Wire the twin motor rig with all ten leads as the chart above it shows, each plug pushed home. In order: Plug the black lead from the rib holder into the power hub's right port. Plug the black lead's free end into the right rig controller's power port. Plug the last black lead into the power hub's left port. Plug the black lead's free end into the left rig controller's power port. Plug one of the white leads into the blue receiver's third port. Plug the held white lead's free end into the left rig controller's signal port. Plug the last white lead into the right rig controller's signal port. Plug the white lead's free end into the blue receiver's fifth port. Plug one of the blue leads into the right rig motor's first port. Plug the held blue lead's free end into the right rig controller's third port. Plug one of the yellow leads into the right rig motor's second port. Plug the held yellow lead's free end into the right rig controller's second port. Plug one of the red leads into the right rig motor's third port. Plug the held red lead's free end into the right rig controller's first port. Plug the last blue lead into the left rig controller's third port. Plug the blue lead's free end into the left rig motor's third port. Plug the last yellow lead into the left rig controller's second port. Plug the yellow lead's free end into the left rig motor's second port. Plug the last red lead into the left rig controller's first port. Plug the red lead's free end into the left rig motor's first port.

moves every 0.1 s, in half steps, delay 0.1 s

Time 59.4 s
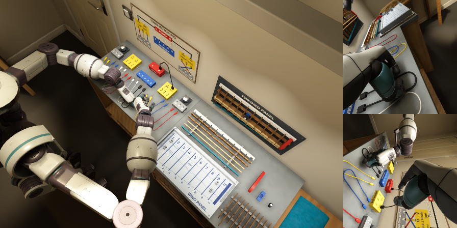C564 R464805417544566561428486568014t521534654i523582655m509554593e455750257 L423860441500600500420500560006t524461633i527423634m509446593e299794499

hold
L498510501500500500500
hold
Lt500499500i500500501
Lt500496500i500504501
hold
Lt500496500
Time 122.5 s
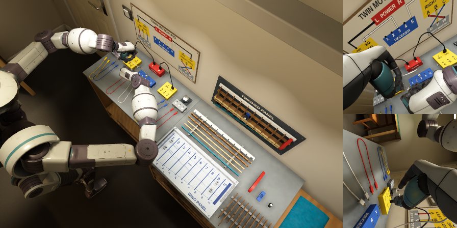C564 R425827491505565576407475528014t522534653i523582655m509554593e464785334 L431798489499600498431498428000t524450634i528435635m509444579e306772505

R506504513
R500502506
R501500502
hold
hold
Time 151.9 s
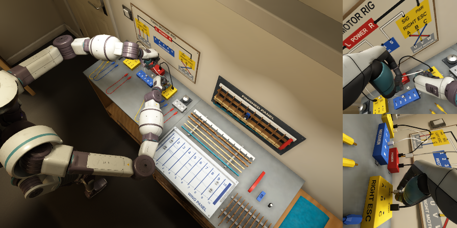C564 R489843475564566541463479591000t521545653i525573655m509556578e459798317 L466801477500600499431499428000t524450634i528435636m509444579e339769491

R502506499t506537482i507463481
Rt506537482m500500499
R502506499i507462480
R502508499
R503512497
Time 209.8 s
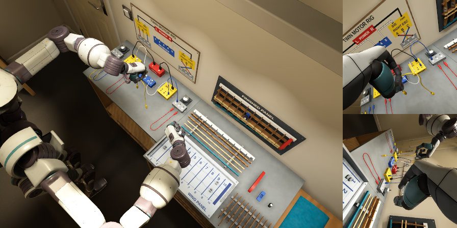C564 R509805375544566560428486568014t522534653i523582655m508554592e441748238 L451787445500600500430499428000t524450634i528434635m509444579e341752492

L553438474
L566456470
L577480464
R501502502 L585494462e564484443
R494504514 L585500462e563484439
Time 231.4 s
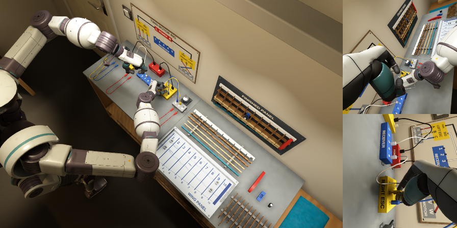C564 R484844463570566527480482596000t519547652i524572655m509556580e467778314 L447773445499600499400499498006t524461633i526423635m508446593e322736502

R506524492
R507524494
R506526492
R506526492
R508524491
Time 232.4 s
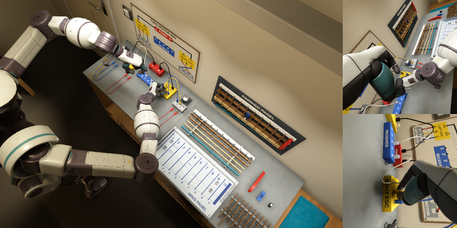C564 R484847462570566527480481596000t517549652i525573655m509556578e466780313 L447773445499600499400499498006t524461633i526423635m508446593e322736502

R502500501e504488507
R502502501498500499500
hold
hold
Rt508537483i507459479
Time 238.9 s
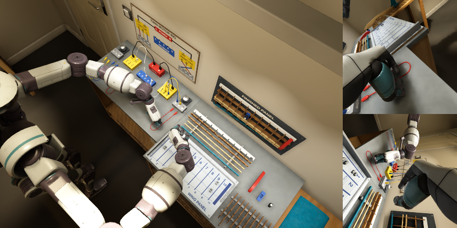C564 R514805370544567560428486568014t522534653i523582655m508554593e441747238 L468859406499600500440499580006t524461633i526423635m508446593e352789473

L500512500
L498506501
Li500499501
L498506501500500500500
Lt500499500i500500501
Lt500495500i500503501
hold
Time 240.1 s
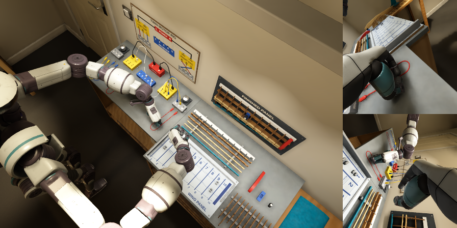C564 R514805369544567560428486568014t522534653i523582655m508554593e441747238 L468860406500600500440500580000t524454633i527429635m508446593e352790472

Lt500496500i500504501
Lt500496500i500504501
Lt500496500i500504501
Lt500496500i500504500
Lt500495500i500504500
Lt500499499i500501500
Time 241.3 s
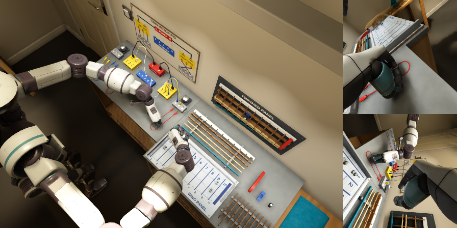C564 R514805369544567560428486568014t522534653i523582655m508554593e441747238 L468860406500600500440500580000t524450634i528434635m508446588e352790472

L499500502i503514492m500500496
L499492504t502485491m500500496e500488506
L506482505500494500500m500500496
L512472507500486500500m500500497
L521464506500478500500m500499497
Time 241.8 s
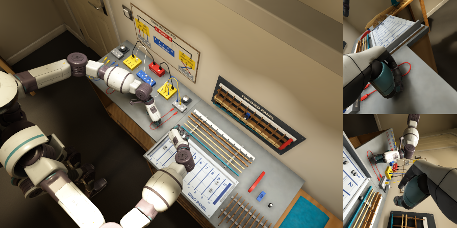C564 R514805370544567560428486568014t522534653i523582655m508554593e441747238 L468858407499600500437500578000t524450634i528434636m509446581e353787474

L528456510499472498500
L533452513500466500500m500498498
L534450517500464500500
L536448514500464500500e514458504
L536450514500462500500e515458502
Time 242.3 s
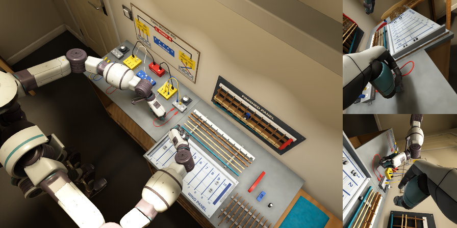C564 R514805370544567560428486568014t522534653i523582655m508554593e441747238 L477845411499600500418499557000t524450634i528434636m508444578e355778475

L536448514501462498500e516460499
L536448514501464498500e516464497
L536448514500464500500e519466492
L536448514500462500500e521466487
L536448514502464499500e521466485
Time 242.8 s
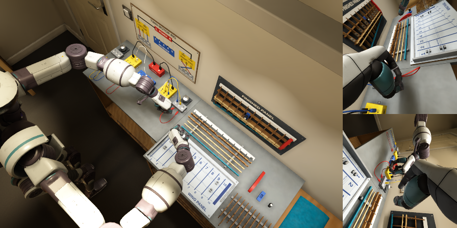C564 R514805370544567560428486568014t522534653i523582655m508554593e441747238 L486832415499600499403499525000t524450634i528434636m508444578e360768474

L534448515502464499500e523466485
L533450513500464500500e524468482
L533450513501464498500e523466480
L531450512502464499500
L526452511502464499500
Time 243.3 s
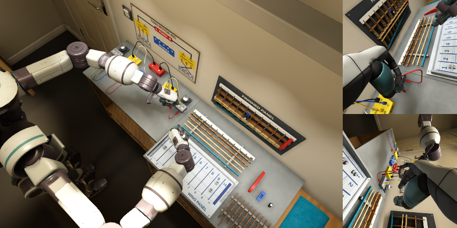C564 R514805370544567560428486568014t522534653i523582655m508554593e441747238 L495818419499600499400499491000t524450634i528434636m508444578e367759468

L524454510502464499500
L519454509502462499500
L514456504500462500500
R499500502 L509460502500464500500e520466475
R493504512 L501462502502464499500
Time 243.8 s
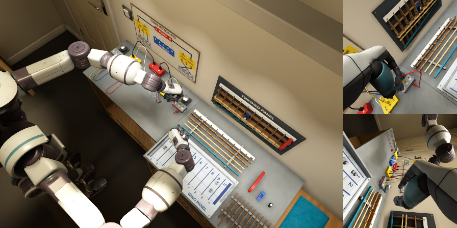C564 R514805370544567560428486568014t522534653i523582655m508554593e441747238 L501806421499600499409499458000t524450634i528434636m508444578e373751462

R486508529 L494462500502464499500
R477514549 L496462499502462501500
R471518563 L498458499501464502500
R466522575 L498444499501476502500e514462477
R461526585 L496430499500486500500e507438488
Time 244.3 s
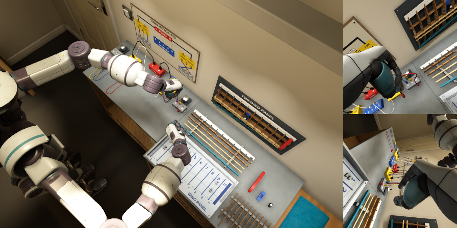C564 R508809381544567560428486568014t522534653i523582655m508554593e446747244 L500795421499600499428499431000t524450634i528434636m508444578e377744456

R458524590 L496420499e502422491
R457524586 L496422499e496436495
R462522576 L498436499
R468520566 L500458500
R477516549502500499500 L500480500
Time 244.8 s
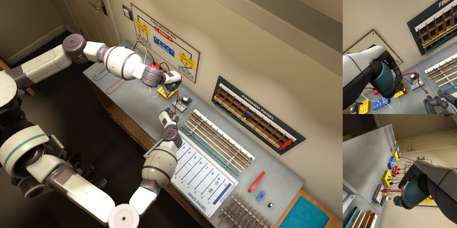C564 R498815403544567560428487568014t522534653i523582655m508554593e454747257 L499776421500600499431499428000t524450634i528434636m508444578e377730454

R483510534 L500494500
R491506517
hold
hold
hold
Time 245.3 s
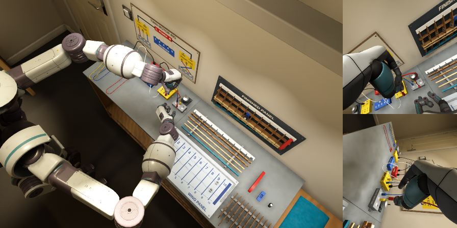C564 R495817409545566560428486568014t522534653i523582655m508554593e456747260 L499774421499600499431499428000t524450634i528434636m508444578e377729454

hold
hold
hold
hold
hold
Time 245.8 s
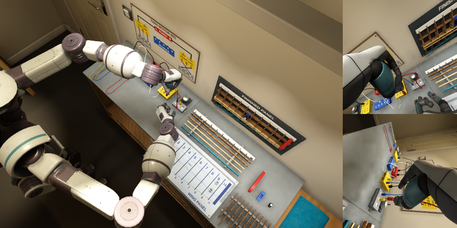C564 R495817409545566560428486568014t522534653i523582655m508554593e456747260 L499774421499600499431499428000t524450634i528434636m508444578e377729454

hold
hold
R507508508503500503500
R516520518507498504500
R525532526511498507500
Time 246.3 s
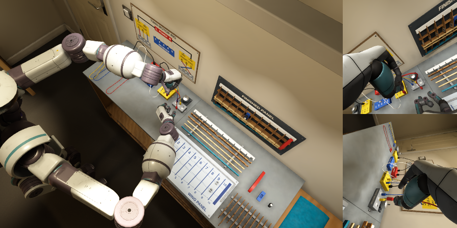C564 R495818411543566561428484568014t522534653i523582655m508554593e457749262 L499774421499600499431499428000t524450634i528434636m508444578e377729454

R531538533513500509500
R529534533511500507500
R525526528507500504500
R519514521e506534521
R513510517e505526517
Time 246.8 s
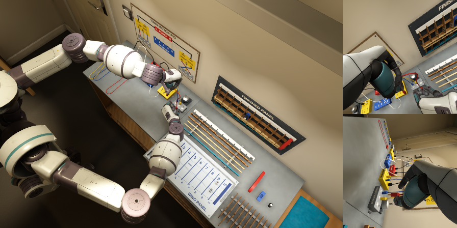C564 R502826419539563567429474565014t522534653i523582655m508554593e461759270 L499774421499600499431499428000t524450634i528434636m508444578e377730454

R509502510
hold
hold
hold
hold
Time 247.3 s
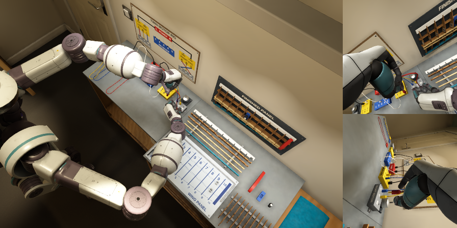C564 R504827421539563567429474566014t522534653i523582655m508554593e461760271 L499774421499600499431499428000t524450634i528434636m508444578e377730454

R498502492495500504500
R498502486489500505500
R498500488490500503500
hold
hold
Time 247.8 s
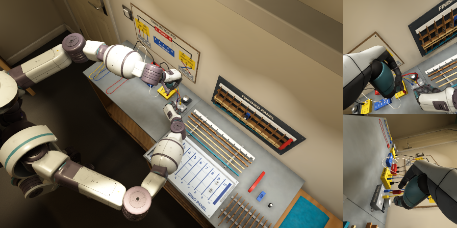C564 R503827418538567564430476567014t522534653i523582655m508554593e461758271 L499774421499600499431499428000t524450634i528434636m508444578e377730454

hold
Rt500501500
Rt500505500i500496501e498508499
hold
R500498500t499505500i500495500
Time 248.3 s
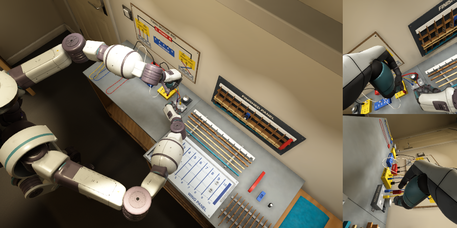C564 R504827418538567564430476567011t522537653i523581655m508554593e461759271 L499774421499600499431499428000t524450634i528434636m508444578e377729454

Rt500505500i501494500
Rt500505500i501493500
Rt500505500i501494500
Rt500505500i501493500
R500500500t500502499i500496499
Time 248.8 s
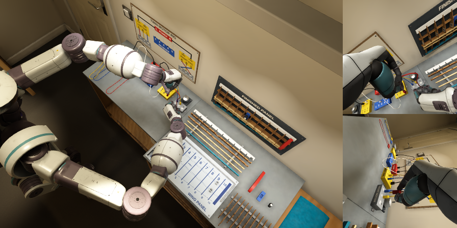C564 R504827418538567564430476567000t522543654i524573656m508554593e461759271 L499774421499600499431499428000t524450634i528434636m508444578e377729454

Rt501506498i501493498m500500498
Rt501510496i502490496m500499496
Rt501512496i502490496
Rt501512496i502488496m500500496
Rm500500496
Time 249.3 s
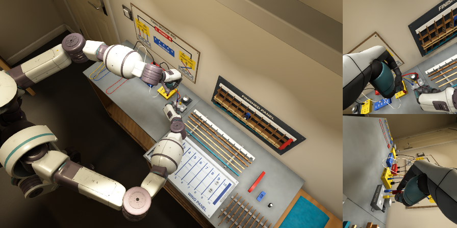C564 R504827418538567564430476567000t522544653i525571655m508554589e461759271 L499774421499600499431499428000t524450634i528434636m508444578e377729454

Rt501511497m500500496
Rm500500496
hold
Rm500500496
hold
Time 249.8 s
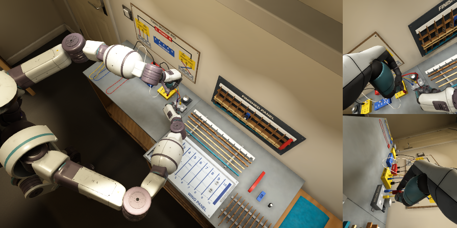C564 R504827418538567564430476567000t521544653i525571655m508554583e461759271 L499774421499600499431499428000t524450634i528434636m508444578e377729454

Rm500501497
hold
hold
R510504505500488500500m500501498e505518515 L499512502
R520508511499476498500e510532534 L498526507
R525516515499468496500e512546548 L497542511
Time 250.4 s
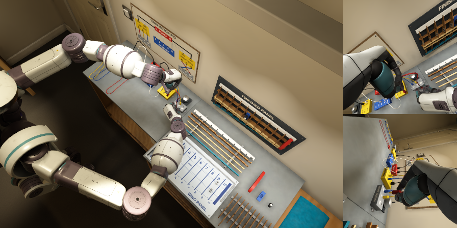C564 R505827419534567566426477563000t521544653i525571655m508556579e462762274 L499776421499600499431499428000t524450634i528434636m508444578e377731455

R530516518501464496500e515548562 L498550515
R530518518499462496500e514554575 L496562516
R533514519499464496500e513556584 L494566516501500502500
R532518522499464496500e510556597 L493564517
R532520524499464496500e508550610 L494554514
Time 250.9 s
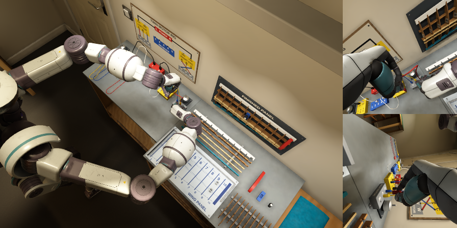C564 R512832424513566574408480534000t521544653i525571655m508556578e465776294 L498791425499600499431498428000t524450634i528434636m508444578e375739459

R527526527499470496500e504542611 L495540512
R520534532499478496500 L496528507
R511534530499488496500 L499514502
R505526524
R502516512t502512497i501489497
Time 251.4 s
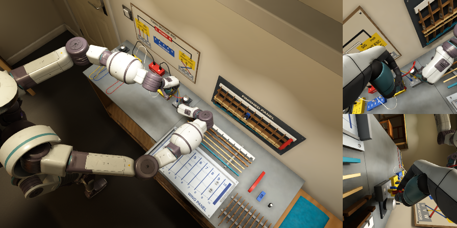C564 R516839431498566575403482514000t521544653i525571655m508556578e465784317 L497799427498600499431498428000t524450634i528434636m508444578e374743460

hold
hold
R501500502
hold
hold
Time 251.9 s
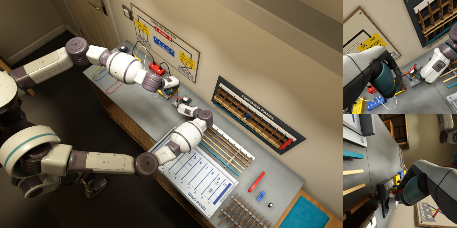C564 R517841432499566575403482514000t522544653i524571656m508556578e465784318 L497799427499600499431498428000t524450634i528434636m508444578e374743460

hold
hold
R500500500
R500504500
R500506500e495514506
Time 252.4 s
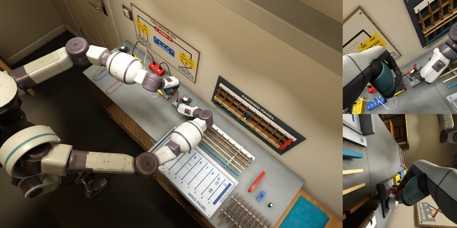C564 R517841432499566575403483515000t522544653i524571656m508556578e465784318 L497799427499600499431498428000t524450634i528434636m508444578e374743460

R500506500e495518506
R500512500
R502514499
hold
R499506498
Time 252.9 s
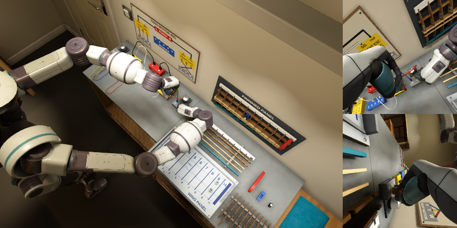C564 R517843432499566575403482514000t522544653i524571656m508556578e464787319 L497799427499600499431498428000t524450634i528434636m508444578e374743460

hold
hold
Rt503515495i503484494m500500501
R502506499t504527490i505472488m500499503
Rt506540481i508460479m500500502
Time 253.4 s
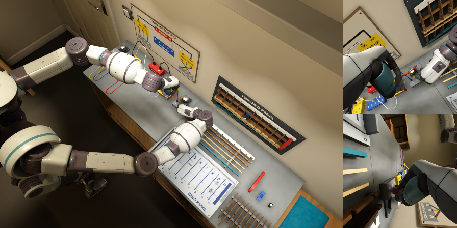C564 R517843432499566575403482514000t521545653i524571656m508556579e464787319 L497799427499600499431498428000t524450634i528434636m508444578e374743460

R502508499i508460478
Rt507540481i508459478m500500499
R502510499i508459478
R504514499m500500499
R506520500
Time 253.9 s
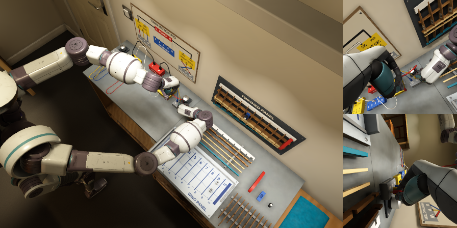C564 R517843432499566575403482514000t521546653i524571655m509555580e464787320 L496799427499600499431498428000t524450634i528434636m508444578e374743460

R506524500498500501500
R504524501
R506526498
R508526498t506539481m500500499
R508526500
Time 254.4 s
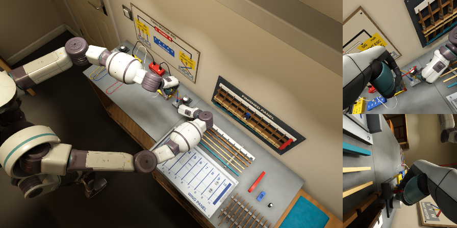C564 R517845432499565576403482514000t520547653i524571656m509556579e463788322 L496799427499600499431499428000t524450634i528434636m508444578e374743460

hold
R504522499
R501520498
R499514498
R499506498
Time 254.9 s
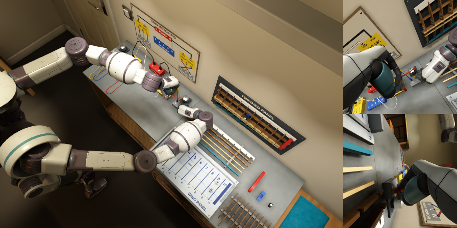C564 R517845432499566575403482514000t517549652i524572656m509556578e463788321 L496799427499600499431499428000t524450634i528434636m508444578e374743460

R499504498
hold
hold
hold
Rt505520493i504477491
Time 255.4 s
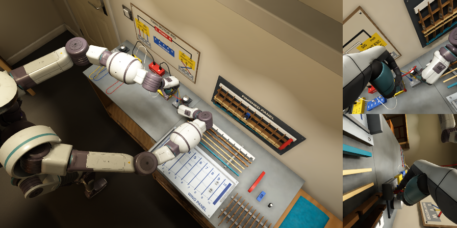C564 R517845432499566575403482515000t517548652i524572656m509556578e463788320 L497799427499600499431498428000t524450634i528434636m508444578e374743460

Rt500501500i500499500
Rt500499500i500501500
hold
Rt501499499i500500499
Rt501499500
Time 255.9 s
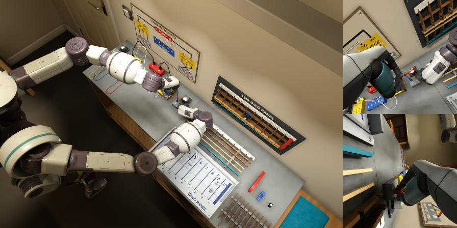C564 R517846432499566575403482515000t516546652i524575656m509556578e463788320 L497799427499600499431498428000t524450634i528434636m508444578e374743460

Rt501495500i499504499m500500501
Rt503490501i499507499m500500502
Rt504491501m500499509
Rt503495501i499503500m500499506
Rm500499509
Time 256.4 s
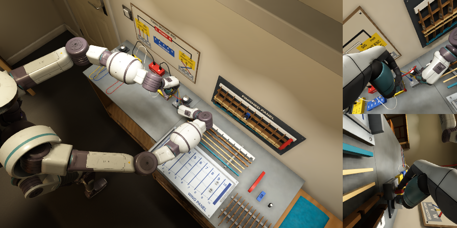C564 R517846432499566575403482515010t520537653i523580655m509555584e463788320 L497799427499600499431498428000t524450634i528434636m508444578e374743460

Rt501500500m500500507
Rt501500500m500500506
hold
hold
Ri500501500m500500501
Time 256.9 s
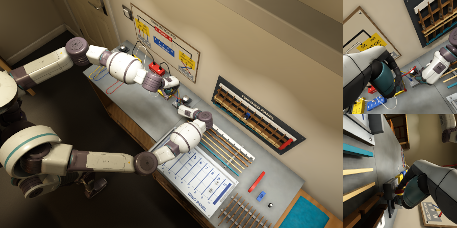C564 R517846432499566575403482514010t521537653i523580655m509554592e463788320 L497799427499600499431498428000t524450634i528434636m508444578e374743460

R499498502501500502500
R497492505500500508500
R495482506499498511500
R497476503
R496474501
R498476499i499500500
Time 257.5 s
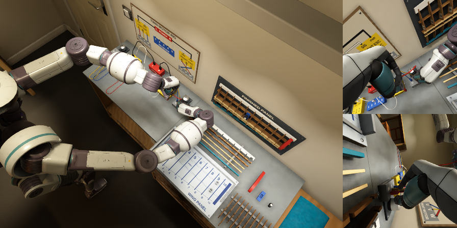C564 R516841433495566575404477514010t521537653i523580655m509554593e464787322 L497799427499600499431498428000t524450634i528434636m508444578e374743460

R499482498i500499500
R502492499
hold
hold
hold
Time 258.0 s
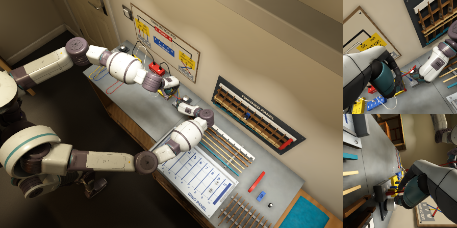C564 R516839433495566575404477514010t521537653i523579655m509554593e464786321 L497799427499600499431498428000t524450634i528434636m508444578e374743460

R498500501502502499500t500501500i500499500
Rt500504500i500496500e503496489
hold
Rt500504500i500496500
Rt500504500i501495500
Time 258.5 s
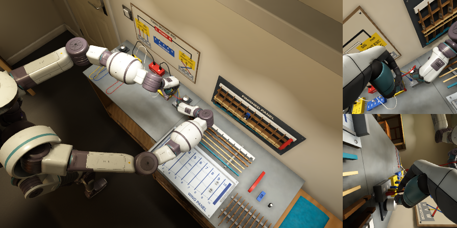C564 R516839433496566575404477514004t521540653i524576655m509554593e464786319 L497799427499600499431498428000t524450634i528434636m508444578e374743460

hold
R501500498t500504500i501495500
R503500497t500504500i500495500
Rt500504500
R502502499t500504500i501495500
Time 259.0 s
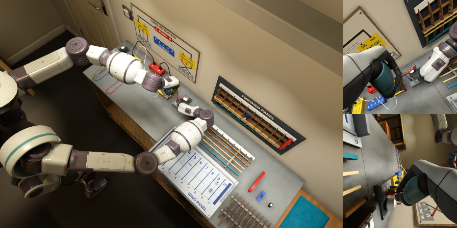C564 R516839432496566575404477514000t522546653i524569655m509554593e464786320 L497799427499600499431498428000t524450634i528434636m508444578e374743460

R500506500t500504500i501495500
R500512500t500505500i501494499
R500516500t500505500i501493498
R500518500t501505500i500497499
R500520500t502508498i501489497m500500499
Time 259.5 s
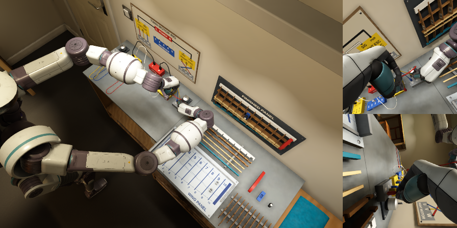C564 R516840432496565576404477514000t519550654i525568656m509554593e464787320 L496799427499600499431499428000t524450634i528434636m508444578e374743460

R502520499t505522491i505473490m500500497
R502522499t508535483i508459480m500499496
R504524499t509539479i509456475m500500496
R506526498i509457476m500500496
R508528498m500500496
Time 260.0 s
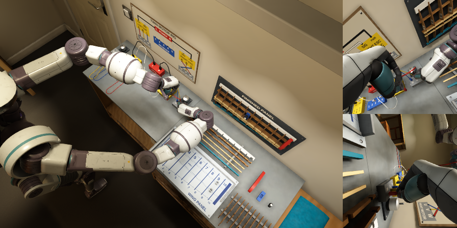C564 R516842432496565576404477514000t516555652i525565655m509554588e464788321 L496799427499600499431499428000t524450634i528434636m508444578e374743460

R504522501t510537481m500500496
R501518502m500500496
R501514504m500500496
R503508503m500500496
R503502503
